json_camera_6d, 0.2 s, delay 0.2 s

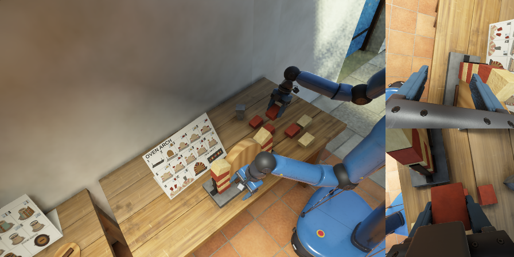R 446 -90 1294, -20 81 56, -56 -56 61, 59. L 199 257 1013, -27 61 74, -54 -73 41, 78. Base. Camera 1194, -16 -65 -74
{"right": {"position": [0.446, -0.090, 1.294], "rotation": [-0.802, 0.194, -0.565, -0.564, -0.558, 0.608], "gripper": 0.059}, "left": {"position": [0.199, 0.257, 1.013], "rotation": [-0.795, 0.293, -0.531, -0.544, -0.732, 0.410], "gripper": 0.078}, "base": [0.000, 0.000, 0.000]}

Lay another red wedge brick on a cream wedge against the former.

{"right": {"position": [0.385, -0.087, 1.192], "rotation": [-0.825, 0.318, -0.467, -0.561, -0.557, 0.612], "gripper": 0.042}, "left": {"position": [0.200, 0.257, 1.013], "rotation": [-0.795, 0.293, -0.531, -0.544, -0.733, 0.410], "gripper": 0.078}, "base": [0.000, 0.000, 0.000]}
